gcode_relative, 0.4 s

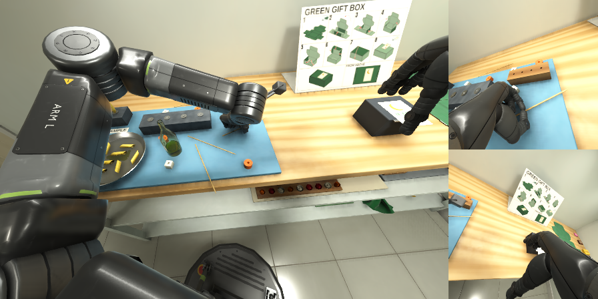R 470 -179 214, 0 0 -100, 100 0 0, 96, tips 15 -12 123, 21 106 124, 4 106 125, -13 107 122, -28 104 102. L 537 124 11, 16 -14 -98, -66 -75 0, 0, tips 18 -38 106, 19 -52 108, 6 -44 65, -10 -42 57, -22 -41 52. Base. Head 20 43. Camera 153 28 395, 56 25 -79, 34 -94 -6

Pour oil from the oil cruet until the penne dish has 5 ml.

T2 G91 G1 X-6.1 Y4.6 Z41.4 A0.0 B0.0 C0.0 S6.9
T2 M100 (thumb) 0.0 4.3 0.1
T2 M100 (index) -1.0 -8.8 0.0
T2 M100 (middle) 0.1 0.2 5.7
T2 M100 (ring) 0.1 3.2 4.6
T2 M100 (little) 0.4 1.2 3.7
